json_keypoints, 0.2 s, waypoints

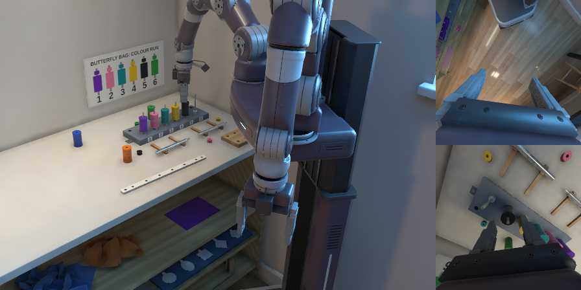R 209 -631 918, 0 0 -100, 19 98 0, 52. L 182 402 1039, 0 -1 -100, -87 50 0, 94. Base. Camera 471 1184 1704, -19 -85 -48, -98 20 4
{"right": {"points": [209.3, -630.8, 1038.2, 202.2, -666.8, 918.3, 216.2, -595.8, 918.1]}, "left": {"points": [182.2, 402.5, 1158.8, 132.3, 430.0, 1038.8, 231.0, 373.0, 1038.8]}, "base": [0.0, 0.0, 0.000]}

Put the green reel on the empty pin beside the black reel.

{"right": {"points": [225.8, -635.5, 1059.4, 217.8, -673.0, 939.9, 237.0, -601.9, 939.0]}, "left": {"points": [182.3, 403.4, 1158.5, 132.3, 430.8, 1038.5, 231.0, 373.8, 1038.5]}}
